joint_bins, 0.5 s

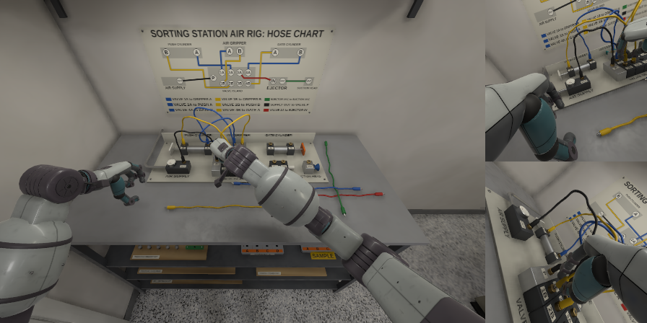R joints 42 19 -50 106 2 -61 15, 712 75 95, 51 -8 -86, 70 62 35, 0, tips 18 50 151, 36 71 156, 8 62 152. L joints 3 35 14 126 45 -79 20, 526 364 115, 7 -26 -96, -100 -5 -6, 35, tips 23 -20 140, 23 -96 141, 9 -54 92. Torso joints 562. Base. Head 0 45. Camera 117 0 665, 71 0 -71, 0 -100 0

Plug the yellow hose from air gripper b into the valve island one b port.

124 129 132 129 130 137 132 0 128 128 128 128 128 128 128 128 128 128 128 128 128 128 128 128 75 128 128 128 128 128 128 128 128 128 128 128 128 128 128 128
